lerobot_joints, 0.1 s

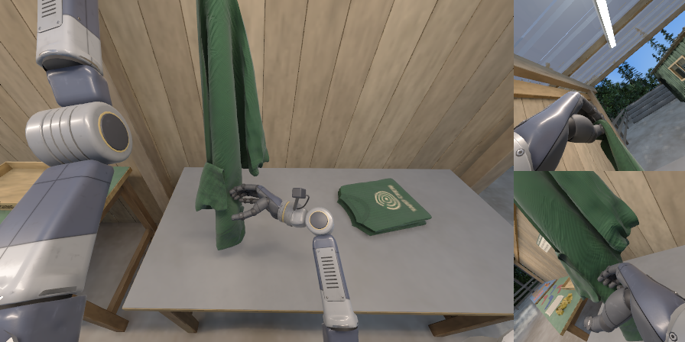R joints -36 12 30 101 60 -64 22, 466 65 370, -15 96 -21, 99 16 1, 72, tips 15 3 124, 21 90 125, 4 90 125, -12 91 121, -27 90 109. L joints 10 112 7 17 98 -96 -49, 559 75 861, -4 -88 -47, 1 47 -88, 0, tips 14 -42 125, 21 -52 126, 3 -49 127, -12 -47 122, -28 -48 109. Torso joints 746. Base. Head 0 42. Camera 118 1 814, 74 0 -67, 0 -100 0
{"right_j1.pos": -36.4, "right_j2.pos": 12.4, "right_j3.pos": 30.3, "right_j4.pos": 101.2, "right_j5.pos": 60.5, "right_j6.pos": -64.2, "right_j7.pos": 21.8, "right_grip.pos": 75, "right_thumb_x.pos": 14.7, "right_thumb_y.pos": 3.3, "right_thumb_z.pos": 124.3, "right_index_x.pos": 20.6, "right_index_y.pos": 90.0, "right_index_z.pos": 124.9, "right_middle_x.pos": 3.8, "right_middle_y.pos": 90.4, "right_middle_z.pos": 125.1, "right_ring_x.pos": -12.3, "right_ring_y.pos": 90.8, "right_ring_z.pos": 121.5, "right_little_x.pos": -27.2, "right_little_y.pos": 89.7, "right_little_z.pos": 109.0, "left_j1.pos": 9.9, "left_j2.pos": 111.6, "left_j3.pos": 7.4, "left_j4.pos": 17.0, "left_j5.pos": 97.5, "left_j6.pos": -96.1, "left_j7.pos": -49.3, "left_grip.pos": 0, "left_thumb_x.pos": 13.8, "left_thumb_y.pos": -42.0, "left_thumb_z.pos": 124.6, "left_index_x.pos": 21.3, "left_index_y.pos": -52.2, "left_index_z.pos": 126.1, "left_middle_x.pos": 2.7, "left_middle_y.pos": -49.0, "left_middle_z.pos": 126.8, "left_ring_x.pos": -12.4, "left_ring_y.pos": -47.1, "left_ring_z.pos": 121.9, "left_little_x.pos": -28.0, "left_little_y.pos": -48.4, "left_little_z.pos": 109.5, "t1.pos": 746.3, "forward.pos": 0.0, "left.pos": 0.0, "turn_left.pos": 0.0, "pan.pos": 0.1, "tilt.pos": 42.1}

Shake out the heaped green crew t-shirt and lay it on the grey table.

{"right_j1.pos": -36.4, "right_j2.pos": 12.3, "right_j3.pos": 30.3, "right_j4.pos": 101.2, "right_j5.pos": 60.5, "right_j6.pos": -64.2, "right_j7.pos": 21.7, "right_grip.pos": 75, "right_thumb_x.pos": 14.8, "right_thumb_y.pos": 3.0, "right_thumb_z.pos": 123.9, "right_index_x.pos": 20.6, "right_index_y.pos": 90.0, "right_index_z.pos": 124.9, "right_middle_x.pos": 3.9, "right_middle_y.pos": 89.9, "right_middle_z.pos": 125.0, "right_ring_x.pos": -12.2, "right_ring_y.pos": 91.1, "right_ring_z.pos": 121.3, "right_little_x.pos": -27.9, "right_little_y.pos": 92.6, "right_little_z.pos": 107.9, "left_j1.pos": 9.9, "left_j2.pos": 111.6, "left_j3.pos": 7.4, "left_j4.pos": 17.0, "left_j5.pos": 97.6, "left_j6.pos": -96.1, "left_j7.pos": -49.3, "left_grip.pos": 0, "left_thumb_x.pos": 20.1, "left_thumb_y.pos": -80.0, "left_thumb_z.pos": 103.6, "left_index_x.pos": 19.0, "left_index_y.pos": -29.9, "left_index_z.pos": 115.2, "left_middle_x.pos": 4.9, "left_middle_y.pos": -35.8, "left_middle_z.pos": 119.5, "left_ring_x.pos": -12.4, "left_ring_y.pos": -47.0, "left_ring_z.pos": 121.9, "left_little_x.pos": -28.0, "left_little_y.pos": -48.4, "left_little_z.pos": 109.5, "t1.pos": 746.3, "forward.pos": -0.1, "left.pos": -0.1, "turn_left.pos": 0.0, "pan.pos": 0.1, "tilt.pos": 42.0}
